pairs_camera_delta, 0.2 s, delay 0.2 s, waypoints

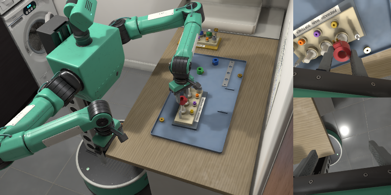R -129 195 1108, 11 68 72, -49 67 -55, 110. L 169 4 1390, 11 68 73, -84 46 -30, 35. Base. Camera 1161, -12 -68 -72

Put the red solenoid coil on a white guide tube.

R: position x=+0 y=-1 z=+0 rotation rx=-0.1 ry=+0.0 rz=+0.0 | L: position x=+0 y=+3 z=+3 rotation rx=-0.2 ry=-0.1 rz=-0.1 grip=-10 | base forward=+0 left=+0 turn_left=+0.0
